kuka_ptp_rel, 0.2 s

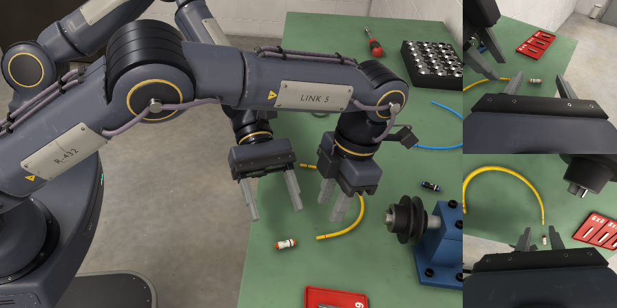R joints -11 58 -8 47 -14 85 0, 616 -163 921, -13 -3 -99, 17 -98 0, 36. L joints -2 58 27 91 50 19 66, 522 -158 917, 16 -87 -47, -98 -18 0, 69. Torso joints 474. Base. Camera 392 -637 1429, 8 78 -62, 99 -10 1

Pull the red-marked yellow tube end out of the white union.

R: PTP_REL {A1 -1.67, A2 -3.80, A3 -0.04, A4 1.81, A5 -0.08, A6 2.16, A7 0.73}
R: GRIP(70.0)
L: PTP_REL {A1 0.54, A2 -6.00, A3 0.67, A4 4.73, A5 0.80, A6 0.31, A7 1.58}
L: GRIP(90.3)
